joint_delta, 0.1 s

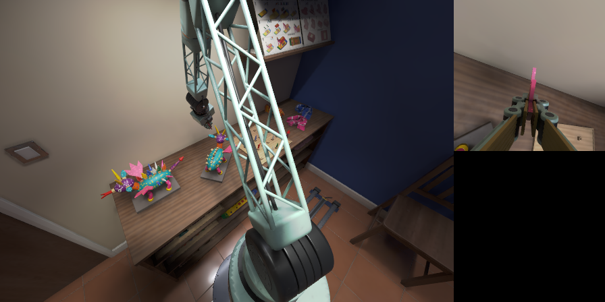R joints 15 40 115 71 -17 81, 831 -305 203, 40 -38 -83, 8 -89 44, 5. Torso joints 220. Camera 43 159 833, 56 -45 -70, -63 -78 0

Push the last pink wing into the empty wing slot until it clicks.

R431519507582378535495
